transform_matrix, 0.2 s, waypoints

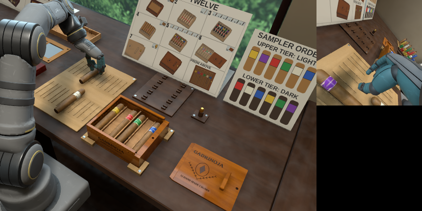R 466 116 55, -1 -4 -100, -1 -100 4, 15, tips 13 20 105, 12 59 105, 6 36 62. Base. Camera -89 -425 656, 63 33 -71, 53 -85 8
matrix: 1.000 -0.006 -0.006 0.466 -0.006 -0.999 -0.043 0.116 -0.006 0.043 -0.999 0.055; gripper: 0.015; thumb: 0.013 0.020 0.105; index: 0.012 0.059 0.105; middle: 0.006 0.036 0.062
base: 0.000 0.000 0.000

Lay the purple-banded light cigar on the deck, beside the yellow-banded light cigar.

matrix: 1.000 -0.005 0.005 0.488 -0.005 -1.000 -0.027 0.153 0.005 0.027 -1.000 0.043
